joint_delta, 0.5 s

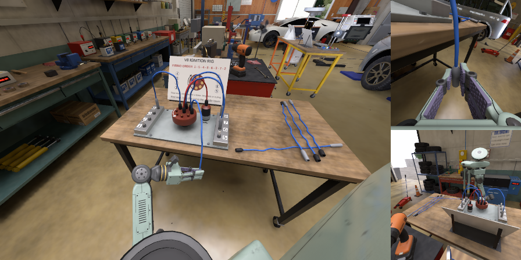R joints -79 19 86 128 86 97 40, 515 -210 796, -25 -91 -34, -96 17 23, 16. Torso joints 614. Base. Head -29 41. Camera 230 -40 1351, 66 -36 -66, -48 -88 0

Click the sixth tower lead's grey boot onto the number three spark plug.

R529520460503477491488484 B500500500 E500500
